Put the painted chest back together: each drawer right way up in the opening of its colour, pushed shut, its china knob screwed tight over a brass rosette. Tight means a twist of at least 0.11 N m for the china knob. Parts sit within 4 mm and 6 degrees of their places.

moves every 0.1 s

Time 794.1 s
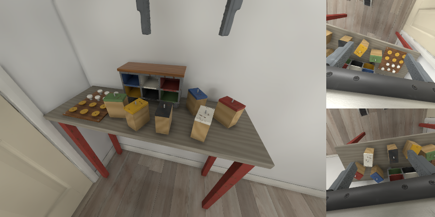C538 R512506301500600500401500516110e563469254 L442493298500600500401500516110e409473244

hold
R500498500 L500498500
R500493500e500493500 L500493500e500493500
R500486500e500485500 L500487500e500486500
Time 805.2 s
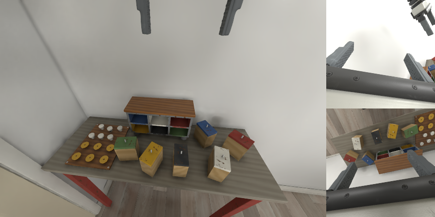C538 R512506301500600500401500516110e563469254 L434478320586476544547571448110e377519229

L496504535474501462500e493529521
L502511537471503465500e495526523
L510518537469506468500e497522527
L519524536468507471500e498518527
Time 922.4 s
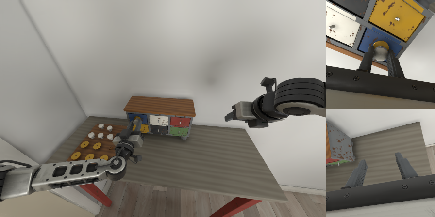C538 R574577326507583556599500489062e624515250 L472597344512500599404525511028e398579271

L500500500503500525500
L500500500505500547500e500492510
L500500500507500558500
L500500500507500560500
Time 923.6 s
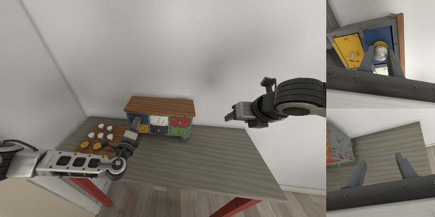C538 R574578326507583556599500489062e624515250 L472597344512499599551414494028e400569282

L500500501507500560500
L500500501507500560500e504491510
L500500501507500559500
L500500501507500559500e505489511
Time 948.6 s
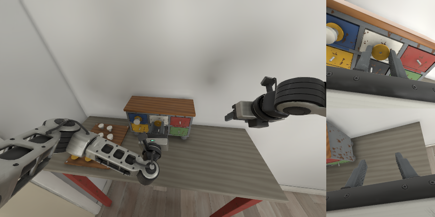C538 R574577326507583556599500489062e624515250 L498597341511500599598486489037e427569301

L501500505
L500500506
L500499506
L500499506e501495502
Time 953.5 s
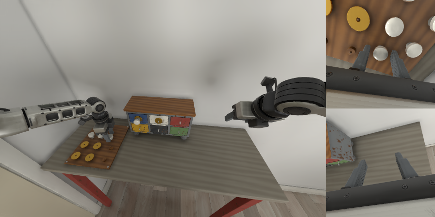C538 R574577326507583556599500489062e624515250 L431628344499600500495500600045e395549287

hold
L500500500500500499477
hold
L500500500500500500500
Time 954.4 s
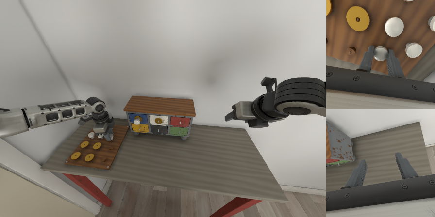C538 R574577326507583556599500489062e624515250 L431628344500600500495500600029e395550287

L500491499
L503482499502498500500
L514475497509490498500
L527475494517482496500
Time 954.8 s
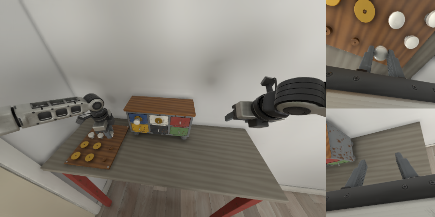C538 R574577326507583556599500489062e624515250 L434622344501600506489495599029e392547284

L536480492522476493500
L540488491523473490500
L541492490524473487500
L541493490524474485500
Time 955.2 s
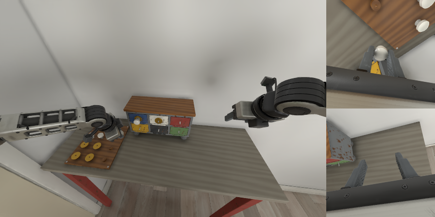C538 R574577326507583556599500489062e624515250 L452615339505589544447465577029e389548279

L541493490524475482500
L541493490523477480500e512523507
L541492490524479478500
L540490491524480476500
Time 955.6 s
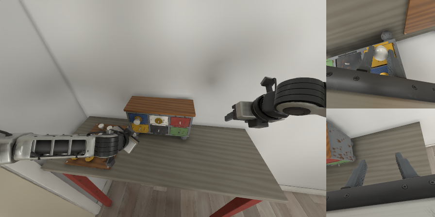C538 R574577326507583556599500489062e624515250 L470612335509566574416465542029e394559282

L539488493524483474500
L538485495524485472500
L536482496524488472500e531539499
L535479497524490472500e532535498
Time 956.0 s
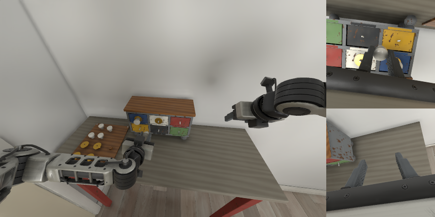C538 R574577326507583556599500489062e624515250 L486606332512532594401494515029e406577282

L533477500524493472500e532530498
L530477504522495474500e530524499
L521483511516498482500e522513502
L512490515509500490500e512504504
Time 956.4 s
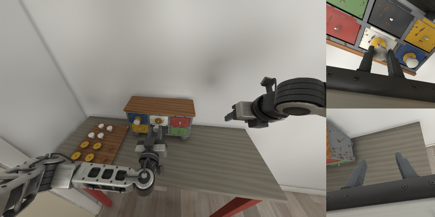C538 R574577326507583556599500489062e624515250 L497598335511502599403523511029e418587282

L505495510
L501498504500500499500
hold
L500500500500500500500
hold
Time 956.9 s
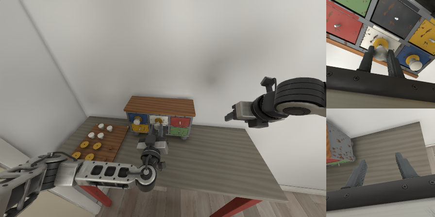C538 R574577326507583556599500489062e624515250 L497597337512500599404525511029e420587283

L500500502
L501500504
L501500505
L501500505
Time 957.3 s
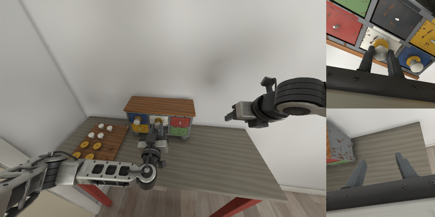C538 R574577326507583556599500489062e624515250 L498597338512500599404525511029e420587283

L500500506
L500500506
L501500505
L501500503
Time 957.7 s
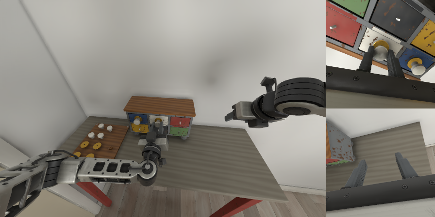C538 R574577326507583556599500489062e624515250 L498597341512500599404525511029e420586284

hold
L500500501
hold
L500500501500500502500
L500500501502500520500e501494507
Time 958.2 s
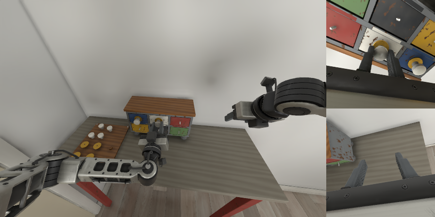C538 R574577326507583556599500489062e624515250 L498597341511500599403524511029e420586284

L500500501505500543500
L500500501507500556500e503485516
L500500501507500559500
L500500501507500560500e505484517
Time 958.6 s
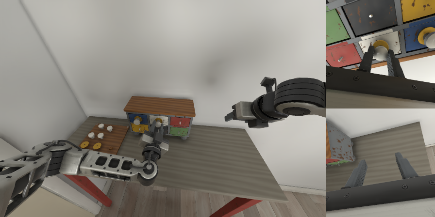C538 R574577326507583556599500489062e624515250 L498597341512500599419443509029e421581290

L500500501507500560500
L500500501507500560500e507482517
L500500501507500560500
L500500501507500560500e509481516
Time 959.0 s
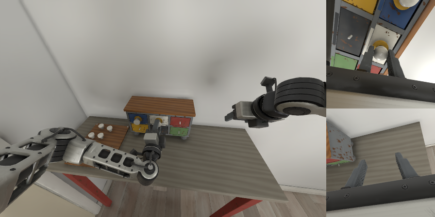C538 R574577326507583556599500489062e624515250 L498597341512500599494400500029e424574297

L500500501507500560500
L500500501507500560500e513479516
L500500501507500559500
L500500501507500559500e510486509
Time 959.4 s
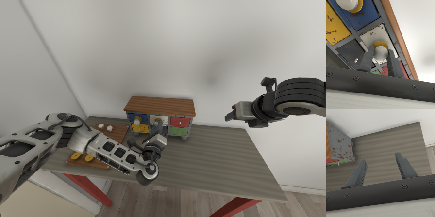C538 R574577326507583556599500489062e624515250 L498597341512500599573432491029e429565303

L500500501507500560500e504496503
L500500501507500560500e499500500
L500500501507500559500e500501499
L500500501507500559500e501500500
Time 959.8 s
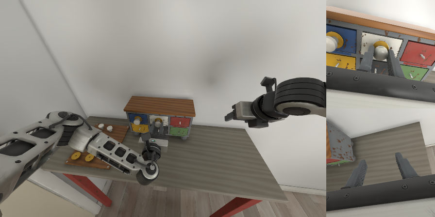C538 R574577326507583556599500489062e624515250 L498597341512500599598514488029e429564304

L500500501507500560500e501500500
L500500501507500560500e500502499
L500500501507500560500e500502499
L500500501507500560500
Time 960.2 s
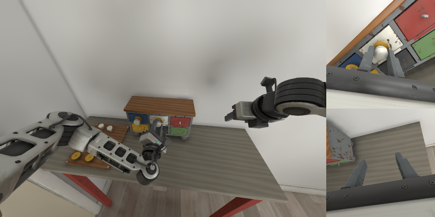C538 R574577326507583556599500489062e624515250 L498597341512500599551586494029e430564304

L500500501507500558500
L500500501505500540500
L500500501502500517500
hold
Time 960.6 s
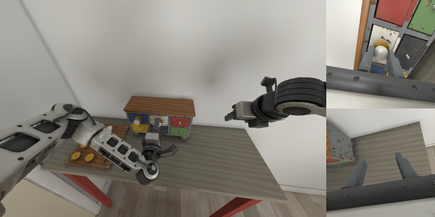C538 R574577326507583556599500489062e624515250 L498597341512500599506600499029e433559307

hold
L500500501500500499510
L500500501500500499507
hold
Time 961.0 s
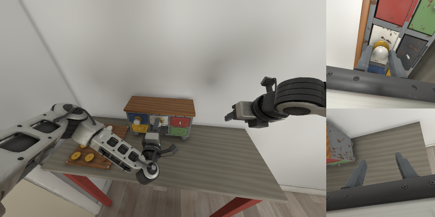C538 R574577326507583556599500489062e624515250 L498597341512500599506600499036e433559307

hold
L500500500499500491500
L501501500496500468500e485522487
L500501500494500449500
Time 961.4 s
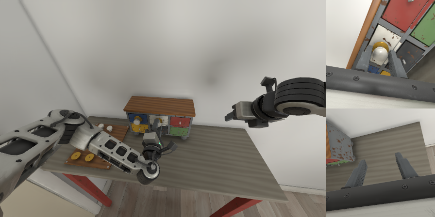C538 R574577326507583556599500489062e624515250 L498597341511500599536593495036e431563304

L498500500493500442500
L500499500494500441500
L501500499493500440500
L500500499493500440500
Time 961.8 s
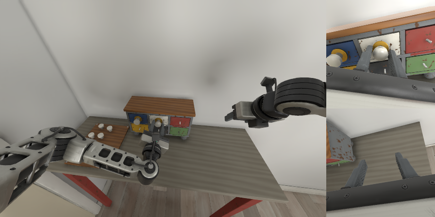C538 R574577326507583556599500489062e624515250 L498597341512501599595530489036e424573297

L500500500494500440500e493517485
L500500500494500441500
L500500500493500441500
L500500500493500440500e496515485
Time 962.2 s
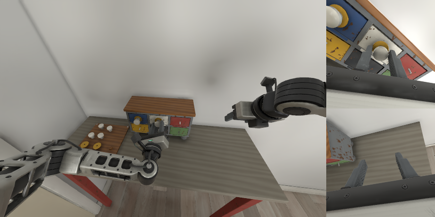C538 R574577326507583556599500489062e624515250 L498597341511500599589455490036e421581290

L500500500493500440500
L500500500493500440500
L500500499493500440500e498513484
L500500499494500441500
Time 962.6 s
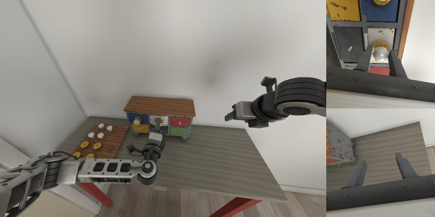C538 R574577326507583556599500489062e624515250 L498597341511500599520402498036e420587283

L501500500494500441500
L500500500493500440500e501512485
L500500500493500440500
L500500500493500440500
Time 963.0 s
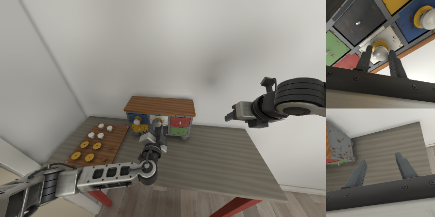C538 R574577326507583556599500489062e624515250 L498597341511500599437422507036e421593276

L500500500493500441500e502511484
L500500500493500440500
L500500500494500440500e503510484
L500501500495500450488
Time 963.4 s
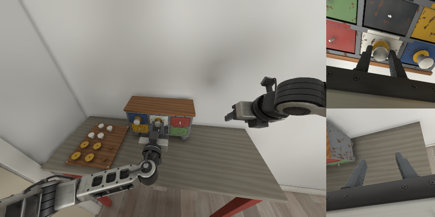C538 R574577326507583556599500489062e624515250 L498597341511500599401500511036e422597269

L500500500497500472500
hold
hold
L500500500501500510500
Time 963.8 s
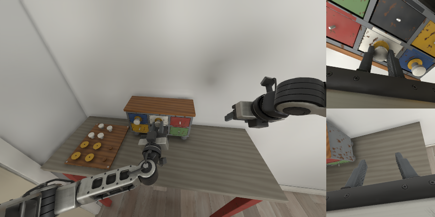C538 R574577326507583556599500489062e624515250 L498597341511500599403524511029e423599266

L500500500503500532500e496493511
L500500500506500551500
L500500500507500559500e495488518
L500500500506500560500
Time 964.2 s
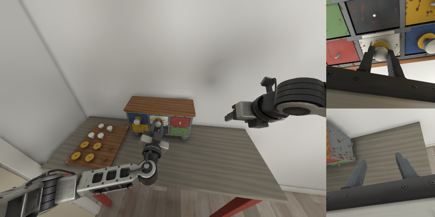C538 R574577326507583556599500489062e624515250 L498597341511500599413452510029e421595272

L500500500506500560500
L500500500507500560500e498488517
L500500500507500560500
L500500501506500559500e499486518
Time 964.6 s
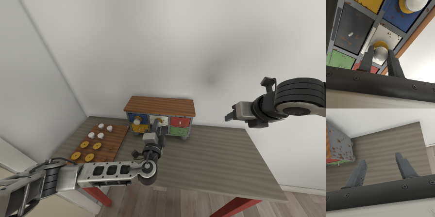C538 R574577326507583556599500489062e624515250 L498597341511500599483402502029e420590279

L500500501507500559500
L500500500507500560500
L500500500506500560500e502485517
L500500500506500560500
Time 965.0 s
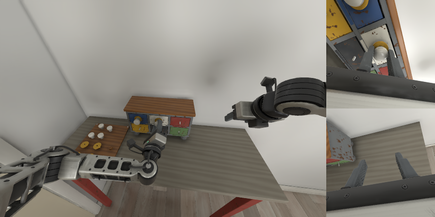C538 R574577326507583556599500489062e624515250 L498597341511500599565424492029e421584286

L500501500507500560500
L500501500507500560500e505484516
L500501501506500560500
L500501501506500559500
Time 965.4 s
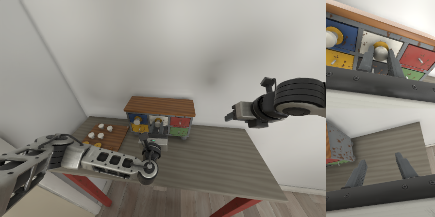C538 R574578326507583556599500489062e624515250 L498597342512500599599504488029e422578293

L500501500507500559500e508483516
L500501500507500560500
L500501501506500560500
L500500501506500560500e512479516
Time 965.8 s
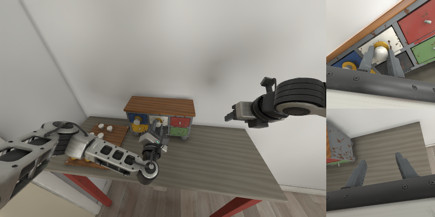C538 R574577326507583556599500489062e624515250 L498597342512500599560580493029e426570300

L500501501507500560500
L500500501506500550500
L500500500503500528500
hold
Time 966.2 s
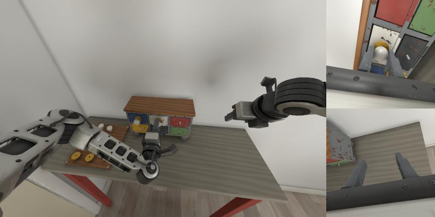C538 R574577326507583556599500489062e624515250 L498597342512500599507600499029e430563305

hold
L500500500500500499510
L500500500500500500507
L500500500500500498500
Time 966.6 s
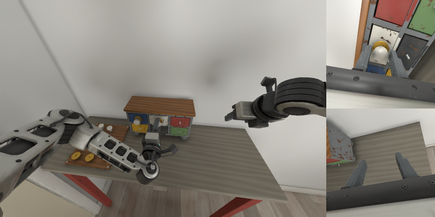C538 R574577326507583556599500489062e624515250 L498597342512500599506600499039e430563305

L501500500498500480500
L501500500495500457500
L500500500493500444500e488519487
L499500500493500440500
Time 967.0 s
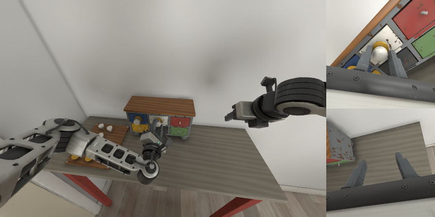C538 R574577326507583556599500489062e624515250 L498597342511500599555583493036e427568301

L500500500493500440500
L500500500493500440500e491517485
L500500500494500440500
L500500500494500441500
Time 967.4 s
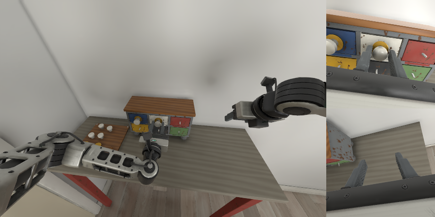C538 R574577326507583556599500489062e624515250 L498597342511500599599497489036e423576294

L500500500493500441500e495516485
L500499500493500440500
L500500500493500440500
L500500499493500440500e498514484
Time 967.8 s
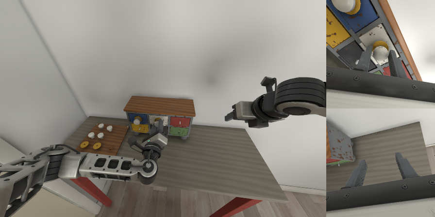C538 R574577326507583556599500489062e624515250 L498597342512500599569428492036e421584287

L500500500493500440500
L501500500494500441500e499513485
L500500500493500441500
L500500500493500440500e500512485
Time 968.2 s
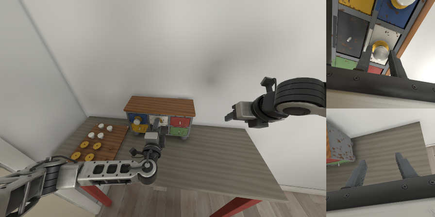C538 R574577326507583556599500489062e624515250 L498597342512500599488401501036e420589280

L500500499493500440500
L500500500493500440500
L500500500493500440500e503511484
L500500500493500441500
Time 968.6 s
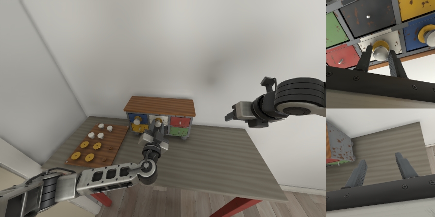C538 R574577326507583556599500489062e624515250 L498597342512500599415448510036e421595273

L500500500493500441500e504511484
L500500500494500442488
L500500500496500460500
L500501500498500483500
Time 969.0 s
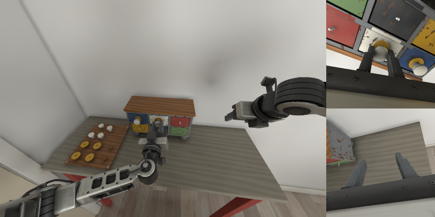C538 R574577326507583556599500489062e624515250 L498597342512500599403522511029e423599266

hold
L500501500500500502500e499498503
L500501500502500521500e498494509
L500501500505500544500
